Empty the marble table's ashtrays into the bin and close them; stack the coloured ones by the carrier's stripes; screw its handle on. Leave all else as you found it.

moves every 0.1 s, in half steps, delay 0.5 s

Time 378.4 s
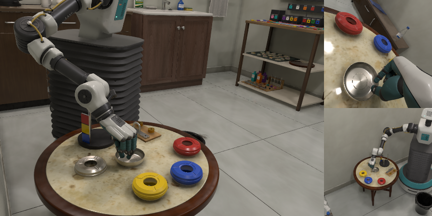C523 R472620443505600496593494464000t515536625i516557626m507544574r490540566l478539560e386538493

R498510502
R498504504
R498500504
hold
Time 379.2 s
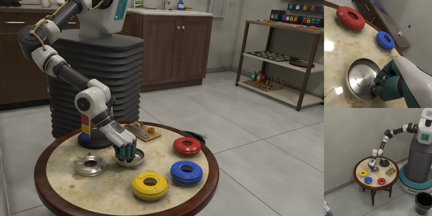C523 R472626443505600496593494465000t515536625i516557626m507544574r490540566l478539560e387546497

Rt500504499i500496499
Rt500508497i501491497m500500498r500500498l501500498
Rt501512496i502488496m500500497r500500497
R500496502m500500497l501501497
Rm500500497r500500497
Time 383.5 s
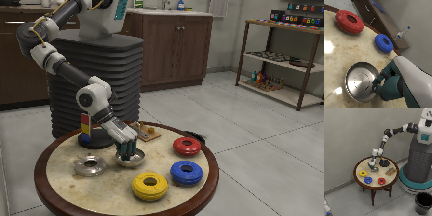C523 R473623443505600496593494465000t514539624i518550625m507544569r490541561l478540555e387543496

R510494504500484500500i499510497r500499501
R510496506500482500500t500499500i499507498r500499501
R508494504500482500500t500501500
R510494504500484500500i500504498r500499501l501499501
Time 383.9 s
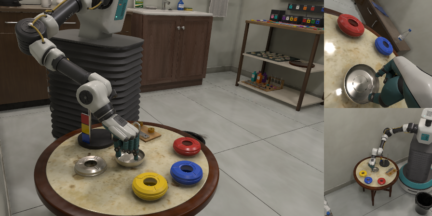C523 R474620444505600497595494470037t514510626i516581629m507544573r490542563l478540558e387539493

R510494504500484500500i500504498
R510496506502484500500i500503498
R510496506502484500500i500504498
R508496504500484500500i500504498
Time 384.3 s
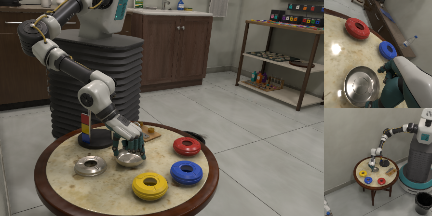C523 R476620444505600497598495481053t515500624i515591628m507544574r490541565l478540559e390541493

R508496504500484500500i500504498
R510496506500484502500i500504498
R510494504500484502500i500504498
R510494504500484500500t500500501i499504498
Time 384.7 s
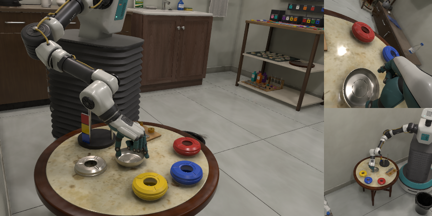C523 R478619445505600499600495493051t515501624i515591628m507544574r490540566l479539559e393543492

R508496504500484500500i499504498
R508496506500484500500i500504498
R510496506500484500500i500504498
R510496504500484500500i500504498
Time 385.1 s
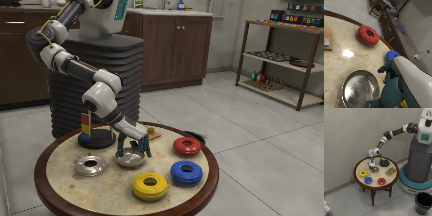C523 R480620445505600500600495503051t515501624i515591628m507544574r490540566l479539560e397546493

R508494504500484500500i500504498
R506494504500486500500i500505498
R504494504500492500500i500505498
Ri500505498
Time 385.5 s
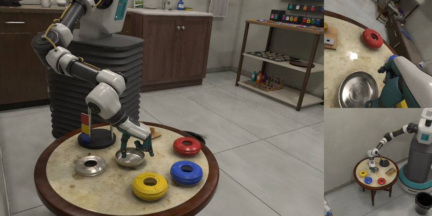C523 R483619446505600500599495516051t515501625i515590628m507544574r490540566l479539560e402549493

Ri500504498
Ri500504498
R500496502i500504498
Ri500504498
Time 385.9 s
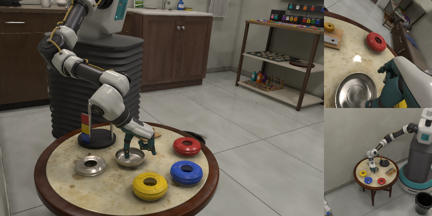C523 R485619446505600501596495528051t515501625i515590628m507544574r490540566l479539560e407551493

Ri500504498
Ri500504498
R498496502i500504498
R498506502i500505498
R500518502i500505498
R500522502i500505498
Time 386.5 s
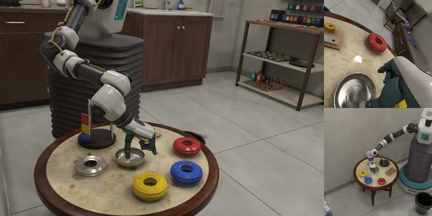C523 R485619446505600501596495528051t515501625i515590628m507544574r490540566l479539560e408551493

R500518500i500504498
R498514502i500504498
R500508502i500504498
R500502502i500504498
Ri500504498
Ri500504498
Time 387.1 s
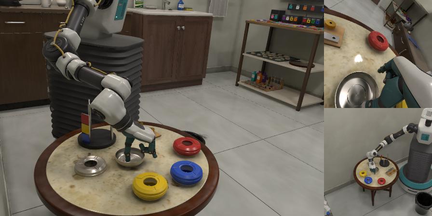C523 R485623446505600501596495528051t515501625i515591628m507544574r490540566l479539560e410554494

Ri500504498
R498498502500498500500t501501500i500505498
Rt501501499i500505498
R498496502500500500500i500505498
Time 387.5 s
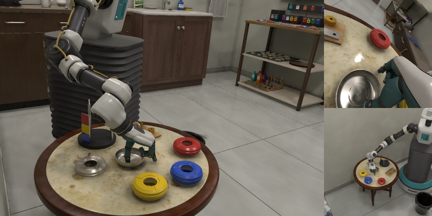C523 R485626446505600501596495528051t515501625i515590628m507544574r490540566l479539560e412555495

Ri500504498
Ri500504498
Ri500504498
R500496504i500504498
R500496508i500504498
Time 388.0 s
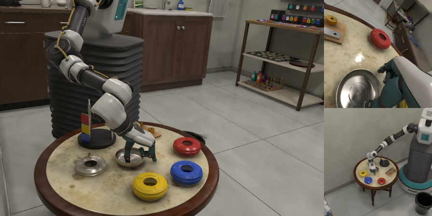C523 R485626446504600501596496529051t515501624i515591628m507544574r490540566l479539560e413555495

R500496514i500504498
R502496516t500500501i500505498
R502496514i500505498
R502496514i500505498
R502496516i500504498
R502496516t500501500i500504498
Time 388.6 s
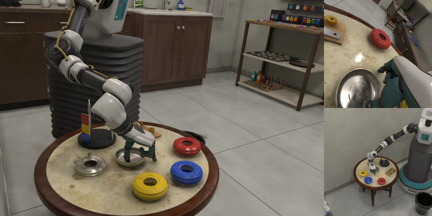C523 R485626447504600501596496529050t515501624i515590628m507544574r490540566l479539560e412555495

R502496514i500504498
R500496514i500504498
R502496514i500504498
R502496512t501501500i500504498
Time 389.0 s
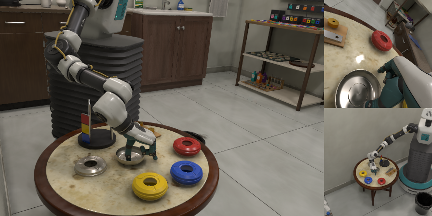C523 R486626449504600501596496529051t515501625i515591628m507544574r490540566l479539560e410555496

R500496510i500504498
Ri500505498
Ri500505498
R500496502i500505498
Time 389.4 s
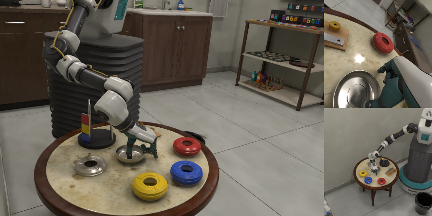C523 R486626451504600501596496529051t514501624i515591628m507544574r490540566l479539560e408556497

Rt501500500i500504498
Ri500504498
Ri500504498
Rt501500500i500504498
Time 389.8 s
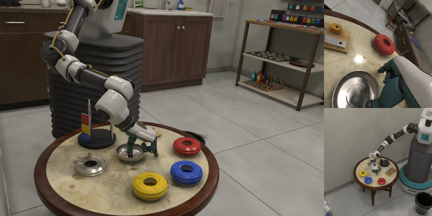C523 R486626453504600501596496529050t515502624i515590628m507544574r490540566l479539560e407556497

Ri500504498
Ri500504498
Ri500504498
Ri500505498
Ri500505498
Rt500499500i499505498
Ri499504498
Ri500504498
Ri500504498
Ri500504498
Ri500504498
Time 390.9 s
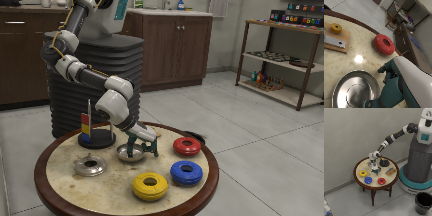C523 R487626453504600501596496529051t515502624i515591628m507544574r490540566l479539560e407556497

Ri500504498
Ri500505498
Ri500505498
Rt500501500i500505498
Ri500504498
Ri500504498
Ri500504498
Ri500504498
Ri500504498
Ri500504498
Ri500504498
Ri500505498
Ri500505498
Ri500505498
Ri500504498
Ri500504498
Ri500504498
Ri500504498
Ri500504498
Rt500499500i500504498
Ri500504498
Ri500505498
Ri500505498
Ri500505498
Rt500501500i500504498
